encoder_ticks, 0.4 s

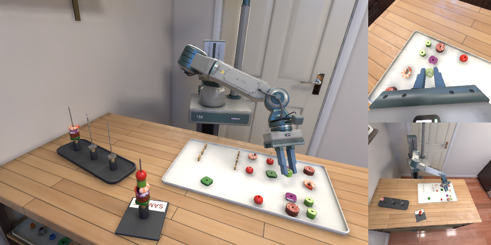R joints 25 67 73 94 -100 52 -118, 708 206 70, 55 16 -82, 28 -96 0, 20. Torso joints 547. Camera 1259 -88 471, -90 -5 -42, -7 100 3
2328,2816,2880,3118,913,2635,707,20,547

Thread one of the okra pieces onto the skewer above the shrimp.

2481,2747,2928,3213,956,2644,717,19,546
